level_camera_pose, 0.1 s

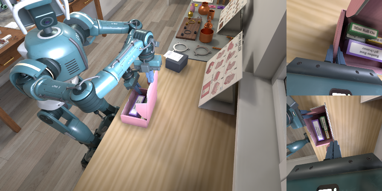R 3 591 635, 11 99 -2, 95 -11 -28, 1. L -60 823 781, 46 88 -14, -29 0 -96, 9. Base. Camera 862, -4 74 67, 100 5 0
R501648409511599498595489472001 L485706445546588486471500404009 B500500500

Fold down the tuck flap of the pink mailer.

R498653409514599496595485472005 L485708445545588486471500404000
